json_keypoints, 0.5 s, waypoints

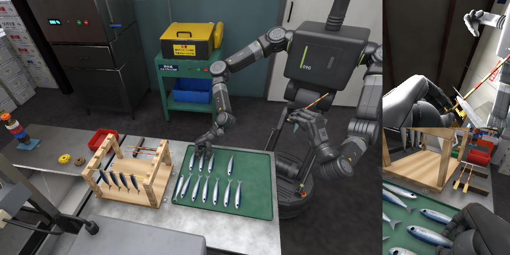R 601 -306 19, 38 19 -91, 43 -90 0, 8, tips 16 29 124, 16 60 125, 7 44 72, -10 40 64, -21 39 58. L 456 25 331, -40 -90 -17, 25 7 -97, 0, tips 16 -39 124, 21 -54 126, 4 -51 125, -13 -48 121, -28 -49 109. Base. Camera 1167 105 876, -57 -46 -68, -58 81 -7
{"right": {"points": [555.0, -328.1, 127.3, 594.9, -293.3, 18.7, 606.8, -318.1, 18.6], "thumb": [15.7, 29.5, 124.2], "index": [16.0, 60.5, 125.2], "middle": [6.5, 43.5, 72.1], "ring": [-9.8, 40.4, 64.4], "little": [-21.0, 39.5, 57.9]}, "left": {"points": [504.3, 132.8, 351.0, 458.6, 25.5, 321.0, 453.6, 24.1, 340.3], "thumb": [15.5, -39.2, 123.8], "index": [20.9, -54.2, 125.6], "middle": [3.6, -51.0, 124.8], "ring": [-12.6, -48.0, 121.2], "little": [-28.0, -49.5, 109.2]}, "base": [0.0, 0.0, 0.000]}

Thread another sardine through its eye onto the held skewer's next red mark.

{"right": {"points": [551.6, -323.2, 139.3, 593.0, -291.8, 30.7, 601.7, -309.9, 30.6], "thumb": [17.4, 48.3, 117.6], "index": [19.0, 41.3, 117.6], "middle": [6.5, 43.6, 66.5], "ring": [-9.8, 40.4, 58.9], "little": [-20.9, 39.7, 54.6]}, "left": {"points": [503.9, 132.9, 351.2, 458.8, 25.5, 320.9, 453.7, 24.0, 340.2], "thumb": [15.4, -53.2, 118.8], "index": [20.8, -43.9, 121.7], "middle": [4.0, -46.5, 122.9], "ring": [-12.1, -46.4, 119.9], "little": [-27.9, -50.4, 109.2]}, "base": [0.1, -0.1, 0.000]}
